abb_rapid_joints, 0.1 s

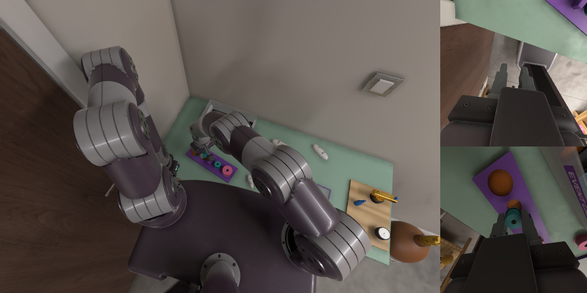R joints -52 75 21 53 0 31 0, 360 190 846, 0 1 -100, 79 -62 0, 30. L joints 33 25 59 116 0 -21 -33, 202 281 926, 0 0 -100, -1 -100 0, 25. Torso joints 867. Base. Camera 2 18 1722, 42 11 -90, 25 -97 0
T_ROB_R: MoveAbsJ [-51.6,74.8,20.6,53.0,0.2,31.1,-0.3], vmax, fine, tool0;
T_ROB_R: g_MoveTo 30.1;
T_ROB_L: MoveAbsJ [32.5,25.5,58.7,116.4,0.4,-20.6,-33.4], vmax, fine, tool0;
T_ROB_L: g_MoveTo 25.1;
Set_torso [867.3];
Set_base [0.0,0.0,0.0];

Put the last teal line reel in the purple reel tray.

T_ROB_R: MoveAbsJ [-51.5,75.8,20.2,52.2,0.2,31.3,-0.4], vmax, fine, tool0;
T_ROB_R: g_MoveTo 0.0;
